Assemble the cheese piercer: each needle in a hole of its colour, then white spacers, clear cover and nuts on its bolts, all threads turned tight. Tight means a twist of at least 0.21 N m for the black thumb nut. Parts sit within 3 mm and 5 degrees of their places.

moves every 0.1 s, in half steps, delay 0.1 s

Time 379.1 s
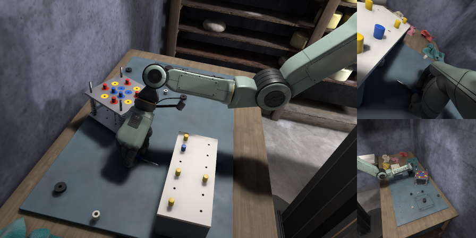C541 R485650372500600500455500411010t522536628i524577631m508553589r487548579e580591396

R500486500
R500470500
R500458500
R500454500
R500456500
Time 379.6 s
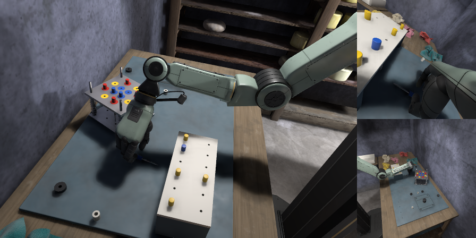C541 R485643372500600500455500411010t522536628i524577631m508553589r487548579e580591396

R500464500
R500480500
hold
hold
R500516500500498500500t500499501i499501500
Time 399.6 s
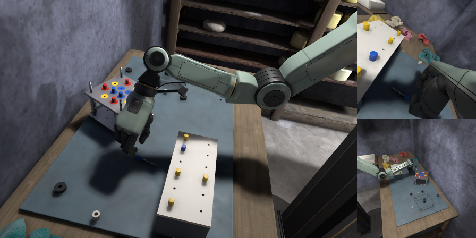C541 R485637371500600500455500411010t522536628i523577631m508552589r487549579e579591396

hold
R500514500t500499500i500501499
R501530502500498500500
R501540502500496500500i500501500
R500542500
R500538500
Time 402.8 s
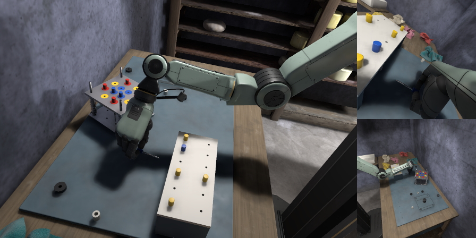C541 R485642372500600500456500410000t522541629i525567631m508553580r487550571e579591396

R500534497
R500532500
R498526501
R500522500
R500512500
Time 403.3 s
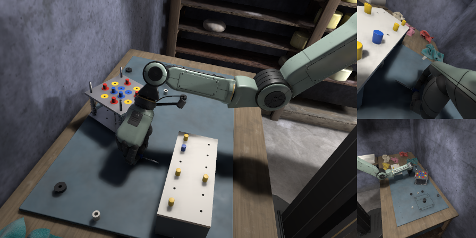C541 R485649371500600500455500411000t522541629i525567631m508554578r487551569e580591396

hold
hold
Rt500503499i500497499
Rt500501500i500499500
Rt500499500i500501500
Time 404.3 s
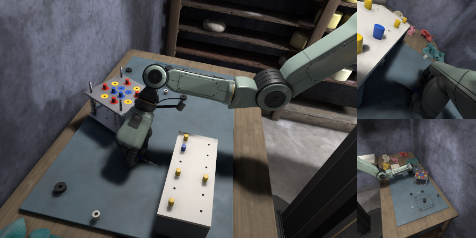C541 R485651371500600500455500411003t522540629i525569631m508554578r487551569e580591396

Rt501495500m500499507r500499506
Rt501498500m500500507r500498507
Rt500501500m500500507r500499506
Rm500500505r500499504
Rt500501500
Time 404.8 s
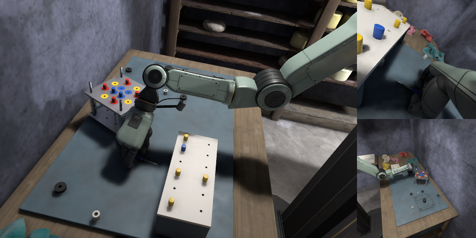C541 R485651371500600500455500411011t522535629i524577631m508553587r487549578e580591396

Rm500500502r500500501
Rr500500501
hold
R500496500
R500484500
R500472500
R501460502
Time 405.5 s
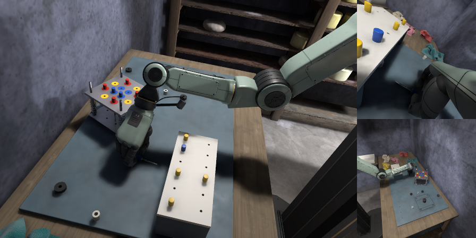C541 R485648371500600500455500411010t522535629i524577631m508553590r487548580e580591396

R501452502
R500456500
R499466498
R500480500
R500494500
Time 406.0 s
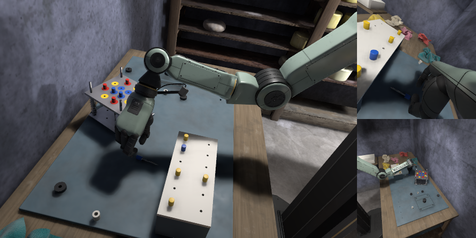C541 R485637371499600500455500411010t522535629i524577631m508553590r487548580e579591396

hold
hold
R500516500500496500500t500499500i500501500
R501532502500494500500
R501540502500494500500
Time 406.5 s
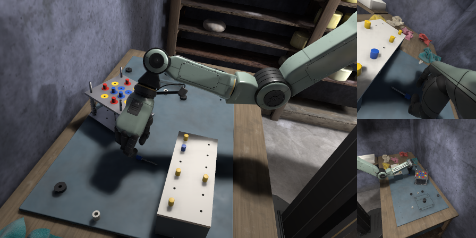C541 R485639371500600500457500410011t522535629i524578631m508553590r487548580e579591396

R501540502500494500500
R500536500500494500500
R500532500500498500500
R500524500
R500516500
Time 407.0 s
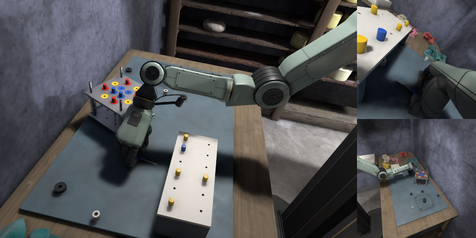C541 R485650372501600500460500408011t522535629i524578631m508553590r487548580e578590396

R500508500
hold
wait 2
Rt500504500i500496500
Rt500505500i500494500
hold
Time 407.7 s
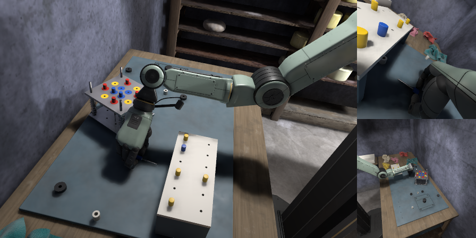C541 R485651372500600500460500408010t522535629i524577631m508553590r487548580e578590396

Ri501494500
Rt500501500i501494500
Rt500501500i501494500
Rt500503500i500499500
Rt500501499i500498499m500500499
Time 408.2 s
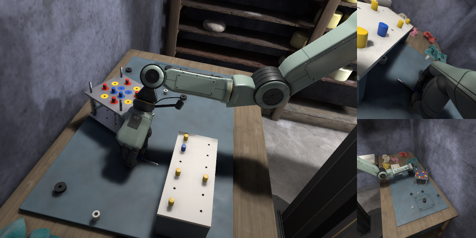C541 R485651372500600500460500408002t522540629i525568631m508553590r487548580e578590396

Rt500503498i500497497m500500496r500500497
Rr500500496
R500494500t501504498i501495498m500500496
R500484500m500500496r500500496
R500476500m500500496
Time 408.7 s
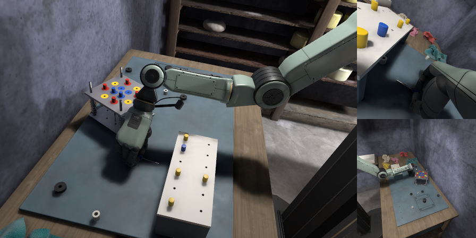C541 R485651372500600500460500408000t522540628i525567630m508553585r487548576e578590396

R500476500m500500496r500500497
R500470500m500500496r500501497
R500460500500502500500
R499474498500506500500
R500508497500508500500m500501499r500501498
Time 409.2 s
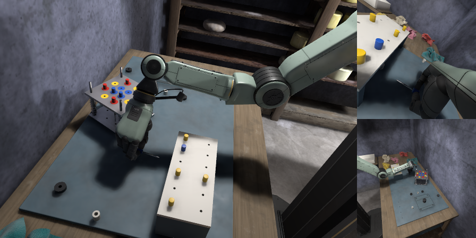C541 R485642372500600500459500409000t522540628i525566631m508553579r487549571e578590396

R502530499500508500500
R500534500
R500530500
R500524500
R500518500
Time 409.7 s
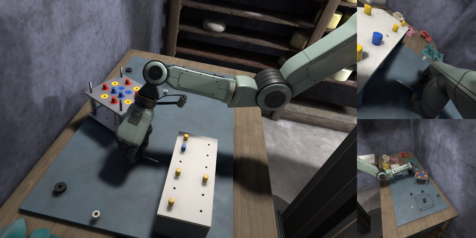C541 R485648371500600500455500411001t522540628i525566631m508554578r487550569e580591396

R500506500500500500500
R500500500
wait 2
Rt500502499i500498499
Rt499500500i500499500
Rt500499500i500501500
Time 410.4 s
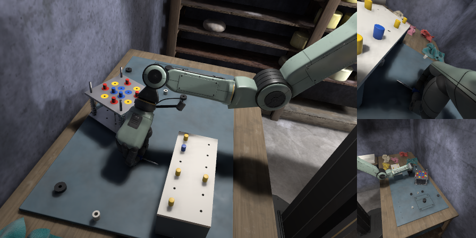C541 R485651371500600500455500411001t522540629i525566631m508554578r487550569e580591396

hold
Rt501499500i500501500
Rt500499500i500502500
Rt500495500i499505500m500500501r500500501
Rt500495500i499509499m500499505r500499505
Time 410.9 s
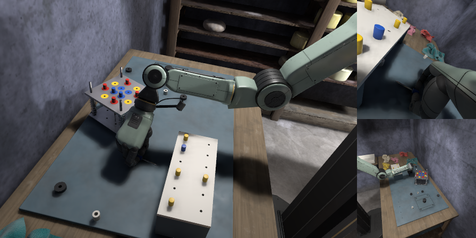C541 R485650371500600500455500411004t522538629i525568631m508554578r487550569e580591396

Rt500497500i499507500m500499508r500499507
Rt500501500m500499508r500499507
Rm500500506r500499505
hold
Rr500500502
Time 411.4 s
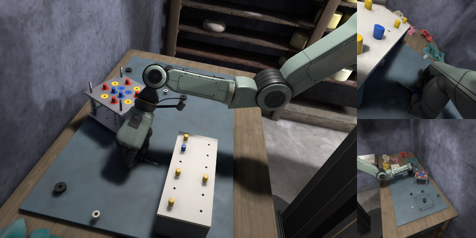C541 R485651371500600500455500411010t522535629i523577631m508552588r487548578e580591396

Rm500500501
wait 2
R500492500
R500478500
R500464500
R500454500
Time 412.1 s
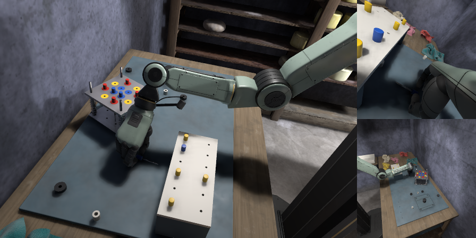C541 R485648371500600500455500411010t522536629i523577631m508552589r487548580e580591396

R500454500
R500460500
R500472500
hold
hold
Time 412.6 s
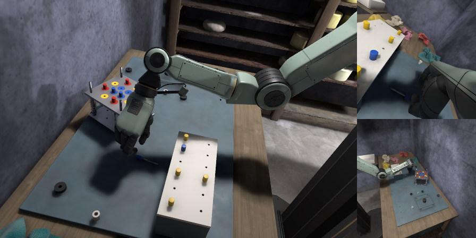C541 R485637371500600500455500411010t522536629i523577631m508552589r487548580e579591396

hold
hold
R501514502500496500500t500499500i500501500
R500530503500492500500
R500540503500492500500
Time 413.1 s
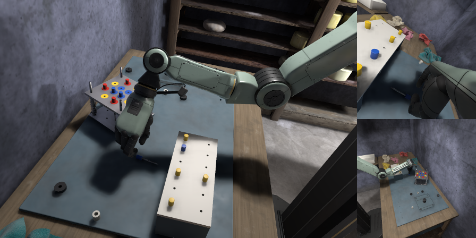C541 R485639372500600500457500410010t522535629i523577631m508552589r487548580e579591396

R500542503500492500500
R500538503
R498530501
R500524500
R502516499
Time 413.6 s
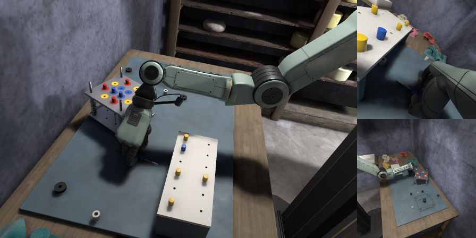C541 R485649372501600500461500408011t522535629i523578631m508552589r487548580e577589396

R500508500
hold
R500500500
hold
Rt500502500i500498500
Rt500505500i500495500
Ri500495500
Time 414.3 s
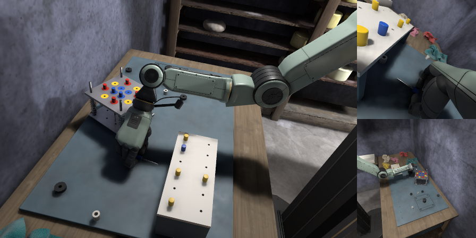C541 R485651372500600500461500408011t522535629i523577631m508552589r487548580e577589396

Ri501495500
Ri501495500
Rt500501500i501495500
Rt500502500i500495500
Rt500504500i500499500
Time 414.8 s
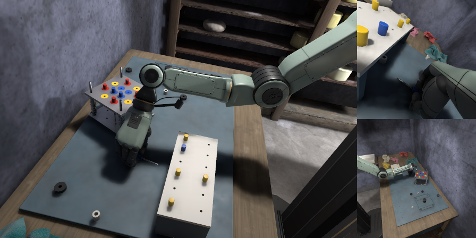C541 R485651372500600500461500408002t522540629i525569631m508552589r487548580e577589396

Rt500501499i500498499
Rt501502498i501496497m500500496r500500497
R500500500r500500496
R500492500t501504498i501495498m500500496
R500482500i500496499m500500496r500500497
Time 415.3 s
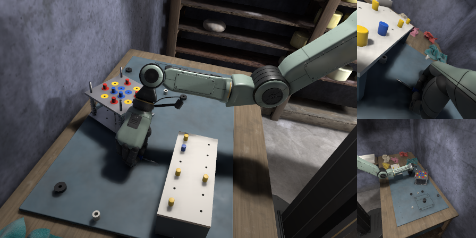C541 R485651372500600500461500408001t522540628i525567630m508553586r487549577e577589396

R500478500t500504499m500500496r500500497
R500476500m500500496r500500497
R500472500m500500496r500501497
R500468500500502500500
R500474497500506500500m500501498r500501498
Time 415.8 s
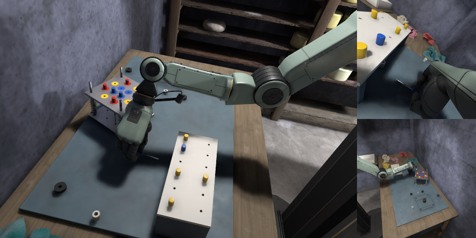C541 R485645372500600500461500408000t522541629i525567631m508553580r487549572e578590396

R502486496499508498500
R500512497500508500500r499501498
R500534497500506500500
R502534499
R500524500
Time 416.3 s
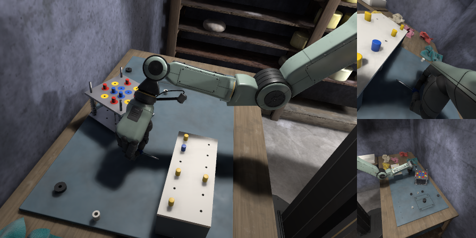C541 R485645371500600500455500411001t522541629i525567631m508554578r486551569e579591396

R500520500
R501518502
R500512500
hold
hold
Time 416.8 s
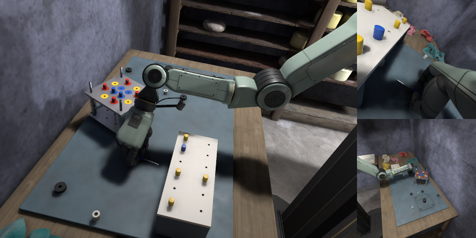C541 R485651371501600500455500411001t522541629i525567631m508554578r486551569e580591396

hold
Rt500503499i500497499
Rt500501500i500499500
Rt500499500i500501500
hold
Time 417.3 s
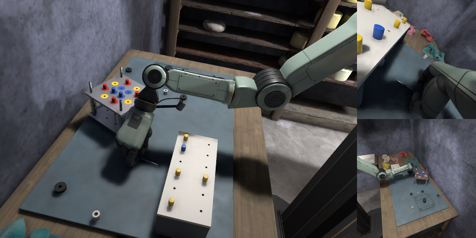C541 R485651371500600500455500411001t522540629i524568632m508554578r486551569e580591396

Ri500501499
Rt500499500
Rt500497500i499503500
Rt500493500i499508500m500499503r500499503
Rt500495500i499508500m500499507r500499506
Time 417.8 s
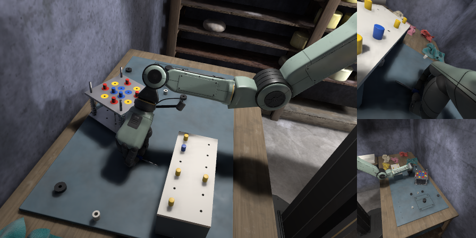C541 R485651371500600500455500411005t522538629i524571631m508554578r486551569e580591396

Rt500498500m500499508r501499507
Rt501502500m500500507r501499506
Rr500499504
Rt500501500m500500503r500499503
hold
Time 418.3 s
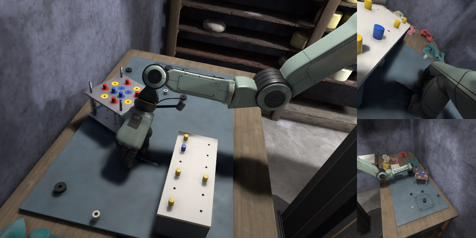C541 R485651371500600500455500411010t522536629i523577631m508552589r486548579e580591396

Rr500500501
hold
R500496500
R500484500
R501472502
R501460502
R500452500
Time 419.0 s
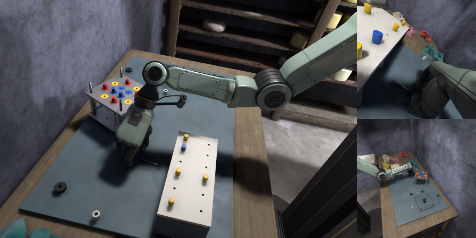C541 R485647371500600500455500411010t522536629i523578631m508552590r487548580e580591396

R500454500
R500466500
R500482500
R500494500
hold
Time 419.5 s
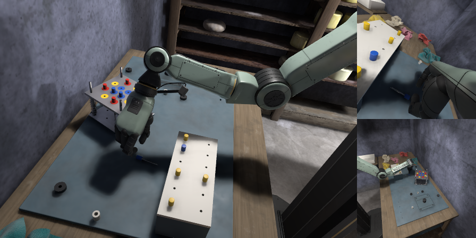C541 R485637371500600500455500411010t522536629i523578631m508552590r487548580e579591396

hold
R500516500500496500500t500499500i500501500
R498532501500492500500
R498540501500492500500
R498540501500492500500
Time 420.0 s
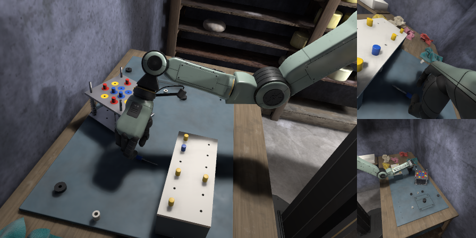C541 R485642372500600500458500409011t522535629i523578631m508552590r487548580e578590396

R500538500
R500532500
R500524500
R500516500
R500508500
